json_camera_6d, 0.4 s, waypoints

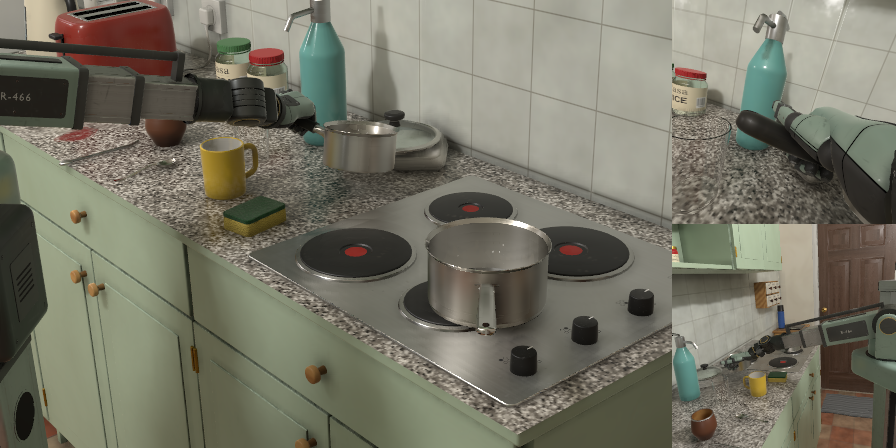R -85 -168 2108, 2 56 83, 68 -61 40, 0, tips 64 96 79, 21 47 84, 5 40 75, -12 41 72. Camera 1672, -4 -91 -41
{"arm": {"position": [-0.085, -0.168, 2.108], "rotation": [-0.729, -0.557, 0.398, 0.684, -0.611, 0.398], "gripper": 0.000, "thumb": [0.064, 0.096, 0.079], "index": [0.021, 0.047, 0.084], "middle": [0.005, 0.040, 0.075], "ring": [-0.012, 0.041, 0.072]}}

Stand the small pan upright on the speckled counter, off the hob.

{"arm": {"position": [-0.084, -0.132, 2.122], "rotation": [-0.705, -0.561, 0.433, 0.707, -0.598, 0.378], "gripper": 0.000, "thumb": [0.065, 0.096, 0.080], "index": [0.023, 0.057, 0.083], "middle": [0.005, 0.058, 0.088], "ring": [-0.012, 0.052, 0.082]}}
